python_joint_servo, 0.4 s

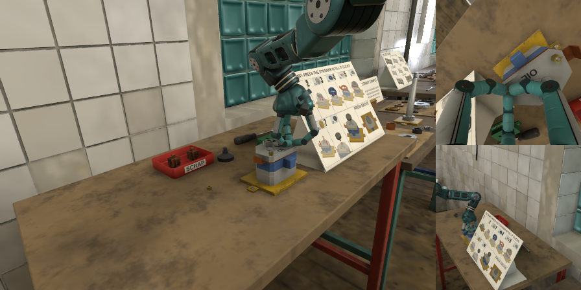R joints 16 45 36 -28 -109 -45, 515 -172 89, 0 -1 -100, 89 46 0, 5, tips 0 -11 135, 9 5 135, -10 6 135. Torso joints 842. Base. Camera 67 351 346, 79 -51 -34, -56 -82 -8
arm.servo_j([0.271, 0.778, 0.624, -0.484, -1.911, -0.786])
arm.gripper.move(0.005)
arm.move_thumb(0.000, -0.011, 0.135)
arm.move_index(0.009, 0.005, 0.135)
arm.move_middle(-0.010, 0.006, 0.135)
torso.move(0.842)
base.move(0.000, 0.000, 0.000)

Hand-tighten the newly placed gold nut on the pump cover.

arm.servo_j([0.251, 0.698, 0.784, -0.589, -1.869, -1.036])
arm.gripper.move(0.009)
arm.move_thumb(0.000, -0.014, 0.135)
arm.move_index(0.011, 0.007, 0.136)
arm.move_middle(-0.012, 0.007, 0.135)
